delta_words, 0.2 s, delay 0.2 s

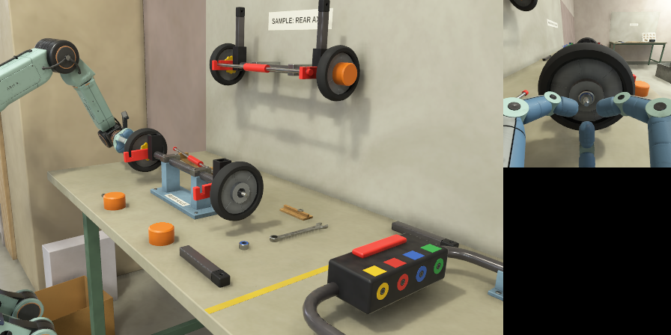R -349 324 1449, 60 1 -80, -70 50 -51, 23, tips 0 -20 133, 17 10 133, -17 10 133. Base. Camera 422, 1 25 97, 100 -2 0

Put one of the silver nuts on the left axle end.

R left 2 away 4 open 1t500500500i501500500m500500500 B500500500
